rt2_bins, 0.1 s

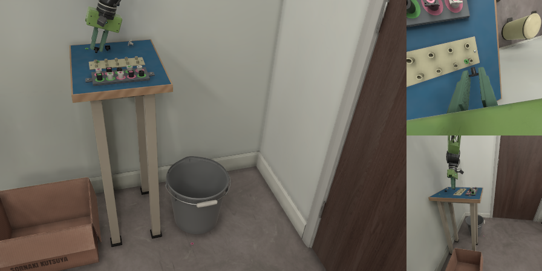R 910 75 842, -27 22 -94, -69 63 35, 19. Camera -46 -848 1401, 73 37 -58, 47 -88 4

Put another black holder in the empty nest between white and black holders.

0 126 123 130 143 125 125 221
